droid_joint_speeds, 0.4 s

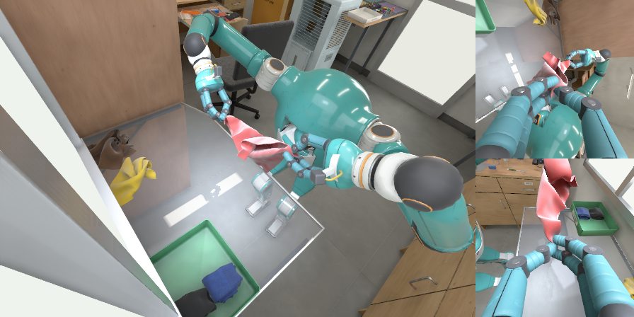R joints 118 107 -70 124 147 -50 40, 427 -155 1093, 20 80 -56, 98 -15 14, 0, tips 0 -4 144, 12 5 146, -12 -1 145. L joints 111 70 -32 86 -44 91 -48, 476 119 1211, -9 -81 -58, -29 -53 79, 0, tips 0 4 145, 12 -2 147, -12 0 146. Torso joints 378. Base. Camera 814 228 1574, -50 -38 -78, -71 69 12

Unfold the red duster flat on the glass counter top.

[0.00, 0.00, 0.00, 0.00, 0.00, 0.00, 0.00, 1.00, 0.000, -0.059, 0.024, 0.000, 0.056, 0.019, 0.000, 0.051, 0.017, 0.03, 0.00, 0.00, -0.04, 0.00, 0.03, 0.00, 1.00, 0.000, 0.000, 0.000, 0.000, 0.000, 0.000, 0.000, 0.000, 0.000, 0.000, 0.000, 0.000, 0.000]
